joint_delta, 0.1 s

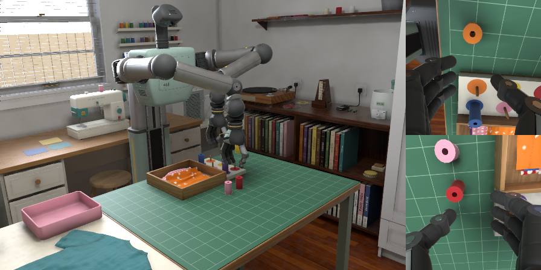R joints 99 12 -116 78 -69 13 -22, 586 -71 101, -1 0 -100, -100 3 1, 46, tips 0 -32 145, 23 31 147, 0 31 147, -23 31 146. L joints 100 24 -114 136 -69 -8 17, 327 97 99, 0 -1 -100, 100 -2 0, 46, tips 0 33 145, 23 -31 146, 0 -31 147, -23 -31 147. Torso joints 753. Base. Camera 1536 -1150 624, -70 66 -27, 69 72 -4

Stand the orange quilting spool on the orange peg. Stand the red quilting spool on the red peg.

R492489487454508511469501t500500500i500500500m500500500r500500500 L505542474516510484468499t500500500i500500500m500500500r500500500 T501 B500500500
